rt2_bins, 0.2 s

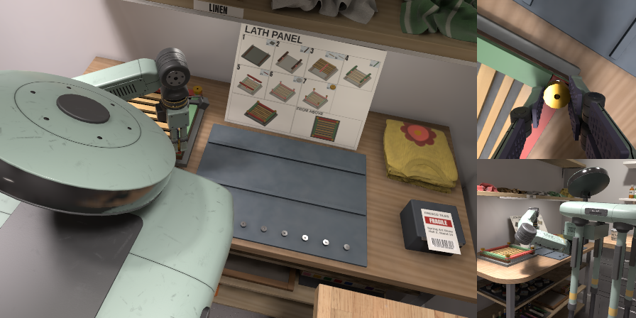R 530 57 883, 0 0 -100, -82 -57 0, 27. Base. Camera -114 -239 1682, 62 12 -77, 28 -96 8

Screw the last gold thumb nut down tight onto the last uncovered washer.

0 128 127 128 128 128 44 216 128 128 128
